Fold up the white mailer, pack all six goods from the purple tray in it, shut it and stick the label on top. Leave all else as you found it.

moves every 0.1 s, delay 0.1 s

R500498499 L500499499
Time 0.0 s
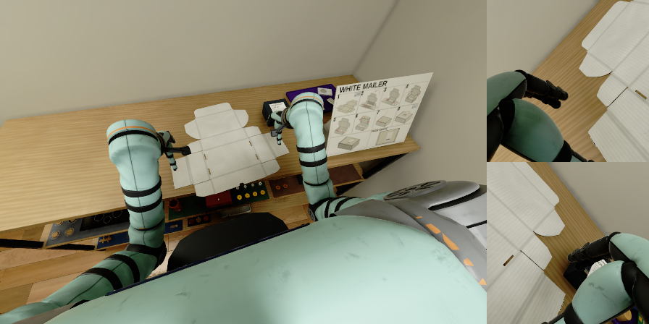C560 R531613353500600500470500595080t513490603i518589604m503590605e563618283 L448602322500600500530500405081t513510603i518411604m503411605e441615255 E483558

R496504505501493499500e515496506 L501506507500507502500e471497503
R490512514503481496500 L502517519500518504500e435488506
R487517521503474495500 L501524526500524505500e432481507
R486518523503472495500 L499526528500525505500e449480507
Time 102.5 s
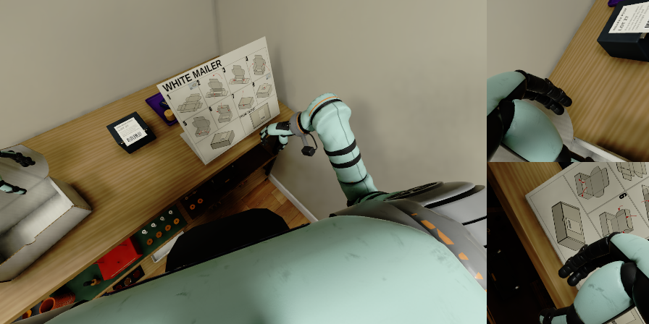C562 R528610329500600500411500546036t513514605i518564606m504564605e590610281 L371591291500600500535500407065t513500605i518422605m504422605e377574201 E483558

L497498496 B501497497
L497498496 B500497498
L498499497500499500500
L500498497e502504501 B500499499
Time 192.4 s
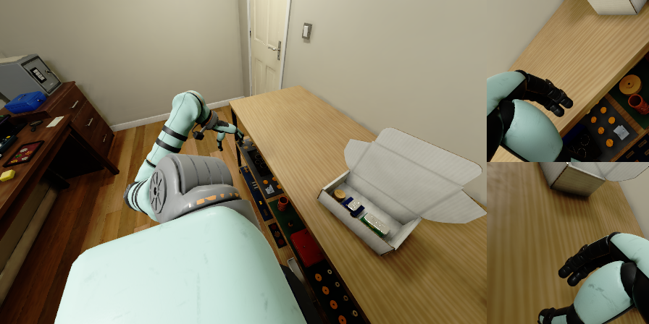C547 R597619214495600498540504592036t513514605i518564606m504564605e575567122 L484597366500600500405500468061t513498605i518424605m503424605e424594314 E569546

B500511544
B500509535
B500506524
B500503513
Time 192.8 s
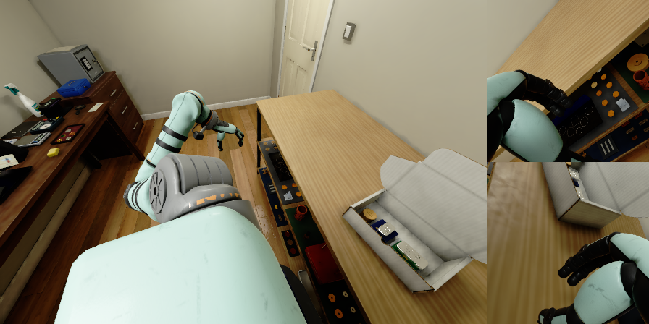C547 R597619214495600498540504592036t513514605i518564606m504564605e575567122 L484597366501600500405501468061t513498605i518424605m503424605e424594314 E569546

hold
hold
hold
hold
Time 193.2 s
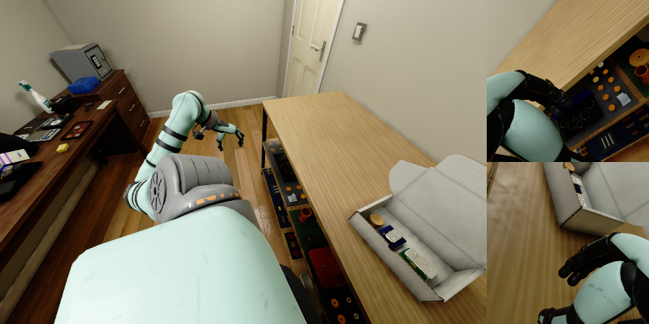C547 R597619214495600498540504592036t513514605i518564606m504564605e575567122 L484597366500600500405500468061t513498605i518424605m503424605e424594314 E569546

hold
hold
E488501
E465505
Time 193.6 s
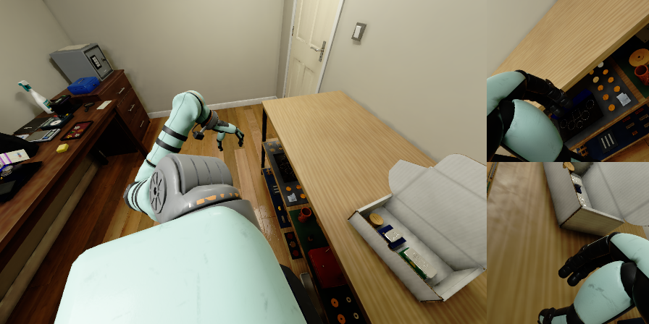C547 R597619214495600498540504592036t513514605i518564606m504564605e575567122 L484597366500600500405500468061t513498605i518424605m503424605e424594314 E569546

E435509
E404514
E378518
E358521
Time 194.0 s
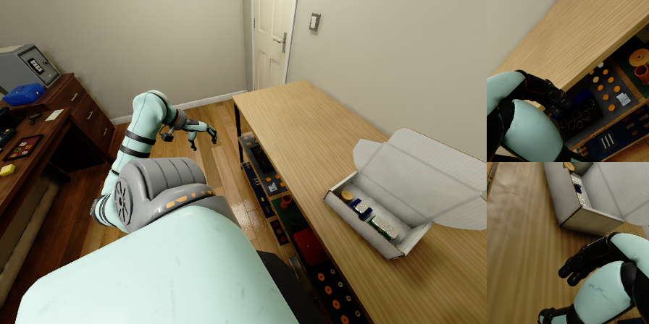C550 R598619237495600497517504598036t513514605i518564606m504564605e599566142 L453596359500600500415500447061t513498605i518424605m503424605e407593294 E555548

E347522
E344523
E350522
E365520
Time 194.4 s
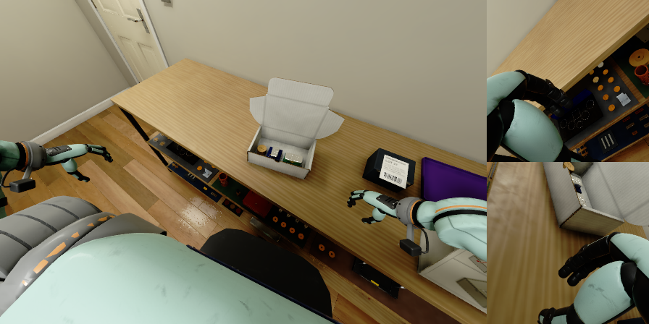C557 R577617296498600495454504589036t513514605i518564606m504564605e634564221 L387595305500600500465500406061t513498605i518424605m503424605e390592226 E518553

E388516
E418512
E451507
hold
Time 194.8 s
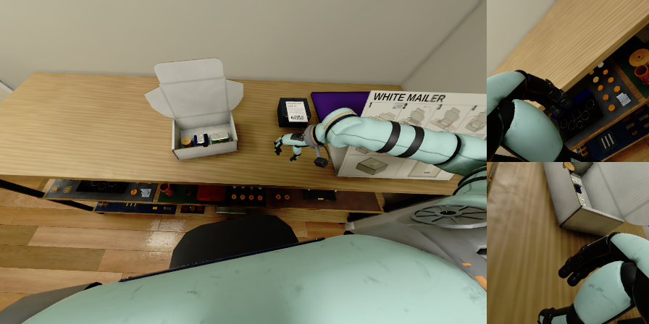C561 R535616327501600494416504553036t513514605i518564606m504564605e623563291 L367593239500600500517500401061t513498605i518424605m503424605e409590172 E487558

hold
hold
hold
hold
hold
